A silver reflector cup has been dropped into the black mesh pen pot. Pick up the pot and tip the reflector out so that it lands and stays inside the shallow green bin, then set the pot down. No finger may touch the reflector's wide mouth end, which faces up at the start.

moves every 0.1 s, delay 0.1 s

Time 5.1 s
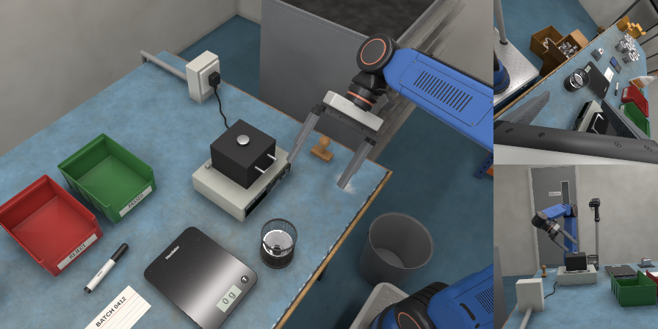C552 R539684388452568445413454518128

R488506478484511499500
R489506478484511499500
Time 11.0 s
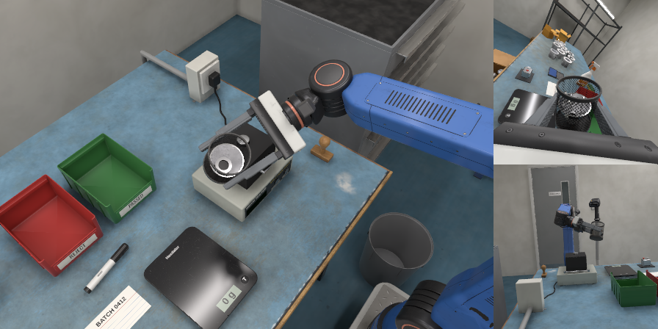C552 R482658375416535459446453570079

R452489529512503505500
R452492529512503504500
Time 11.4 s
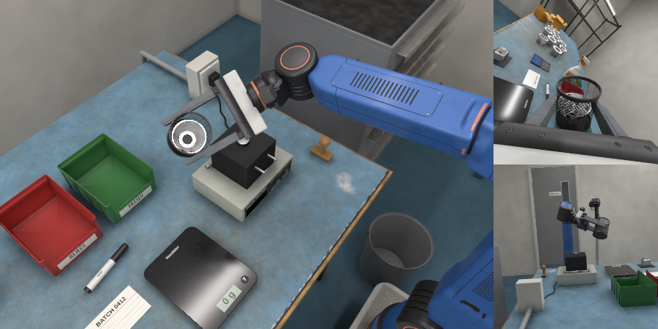C552 R460654388413537469452437561079

R452503530513503503500
R452506530513503503500
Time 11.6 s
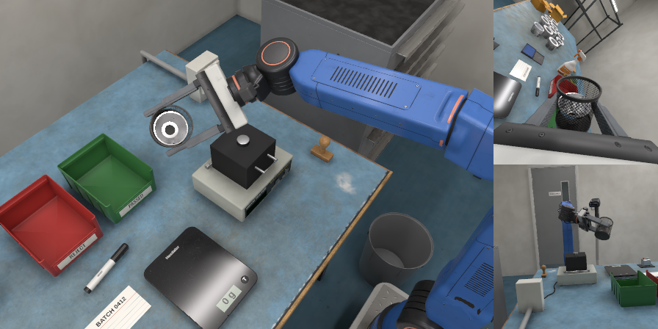C552 R450654394411537473454431556079

R452510529513503503500
R453513529513503502500
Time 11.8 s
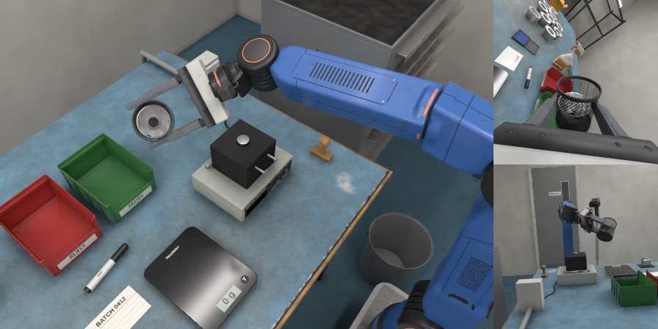C552 R441656401410538478456426550079

R454515528513503502500
R455518528513503502500
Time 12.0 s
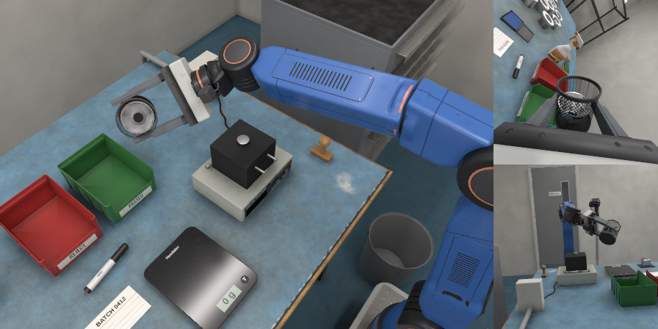C552 R431658406409539483458421544079

R456522527513502501500
R458526527513502500500
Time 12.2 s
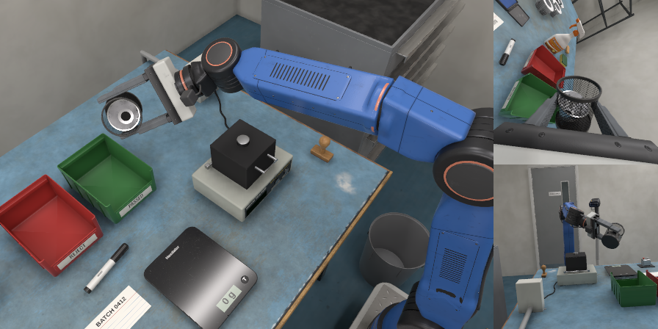C552 R422662412409539488459417537079

R461530526513502500500
R464533523513503500500
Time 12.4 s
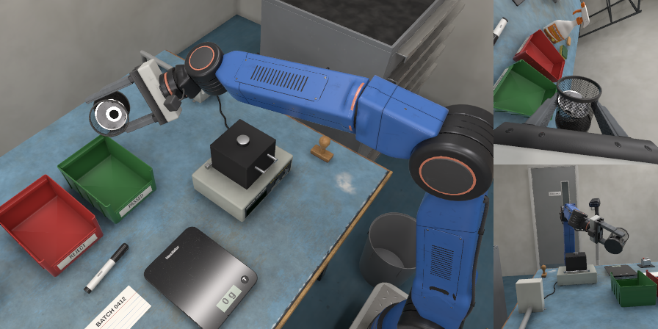C552 R413668417409540493459414530079

R471536518513503500500
R479535514513502499500
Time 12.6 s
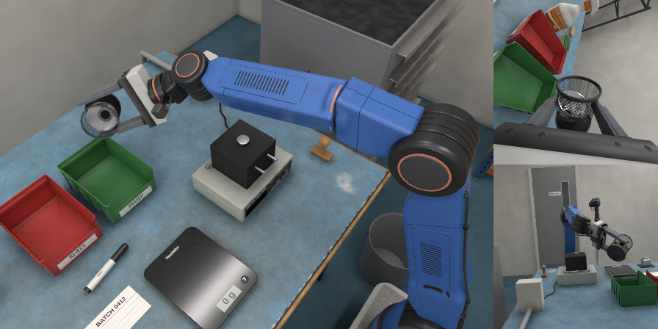C552 R406675422409541498460411523079

R489529509512502499500
R495521505511502499500
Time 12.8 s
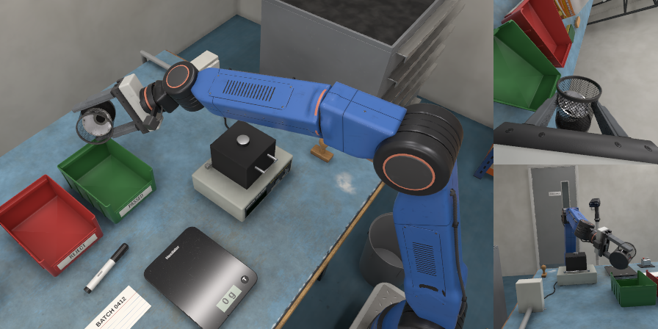C552 R402682425409542502459410515079

R500510501507501499500
hold
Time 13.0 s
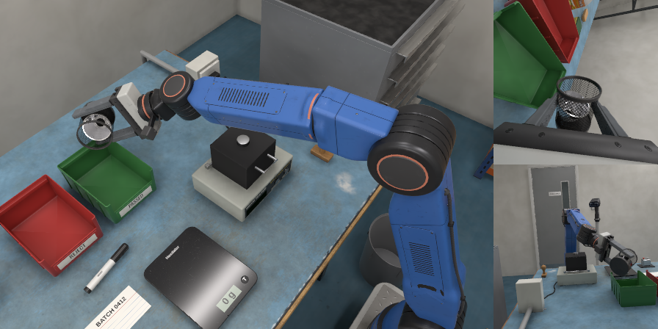C552 R402686425409541506459409511079

hold
hold
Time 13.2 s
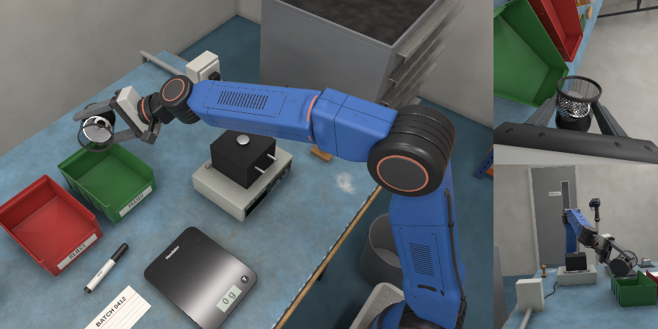C552 R402687425410542507459409509079

R502503495504498500500
R504508490509496499500
